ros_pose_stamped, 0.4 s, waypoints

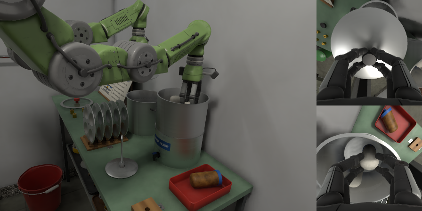R 632 -41 1042, 0 0 -100, -84 -55 0, 24, tips 19 -18 145, 18 22 146, -18 22 145, -18 -22 146. L 578 290 1112, 0 0 -100, 50 -87 0, 6, tips 19 10 145, 18 -12 145, -18 -13 145, -18 13 145. Base. Camera 96 -605 1319, 53 77 -36, 83 -55 6
right_pose: {position: {x: 0.6318, y: -0.0408, z: 1.0419}, orientation: {x: 0.880, y: -0.475, z: 0.002, w: 0.000}}
right_gripper: {position: 0.0242}
right_thumb: {thumb_x: 0.0193, thumb_y: -0.0185, thumb_z: 0.1445}
right_index: {index_x: 0.0184, index_y: 0.0218, index_z: 0.1457}
right_middle: {middle_x: -0.0184, middle_y: 0.0217, middle_z: 0.1455}
right_ring: {ring_x: -0.0184, ring_y: -0.0221, ring_z: 0.1458}
left_pose: {position: {x: 0.5777, y: 0.2898, z: 1.1123}, orientation: {x: 0.966, y: 0.259, z: -0.001, w: 0.000}}
left_gripper: {position: 0.0058}
left_thumb: {thumb_x: 0.0190, thumb_y: 0.0101, thumb_z: 0.1450}
left_index: {index_x: 0.0184, index_y: -0.0116, index_z: 0.1446}
left_middle: {middle_x: -0.0184, middle_y: -0.0126, middle_z: 0.1448}
left_ring: {ring_x: -0.0184, ring_y: 0.0126, ring_z: 0.1448}
base: {forward: 0.0000, left: 0.0000, turn_left: 0.000}

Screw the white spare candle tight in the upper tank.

right_pose: {position: {x: 0.6320, y: -0.0406, z: 1.0400}, orientation: {x: 0.565, y: -0.825, z: 0.001, w: 0.002}}
right_gripper: {position: 0.0097}
right_thumb: {thumb_x: 0.0183, thumb_y: 0.0039, thumb_z: 0.1341}
right_index: {index_x: 0.0184, index_y: -0.0158, index_z: 0.1252}
right_middle: {middle_x: -0.0184, middle_y: -0.0148, middle_z: 0.1260}
right_ring: {ring_x: -0.0184, ring_y: 0.0154, ring_z: 0.1253}
left_pose: {position: {x: 0.5782, y: 0.2899, z: 1.1128}, orientation: {x: 0.966, y: 0.259, z: -0.001, w: 0.000}}
left_gripper: {position: 0.0000}
left_thumb: {thumb_x: 0.0148, thumb_y: -0.0139, thumb_z: 0.1306}
left_index: {index_x: 0.0294, index_y: 0.0234, index_z: 0.1226}
left_middle: {middle_x: -0.0084, middle_y: 0.0246, middle_z: 0.1188}
left_ring: {ring_x: -0.0084, ring_y: -0.0244, ring_z: 0.1208}
base: {forward: 0.0000, left: -0.0001, turn_left: 0.000}
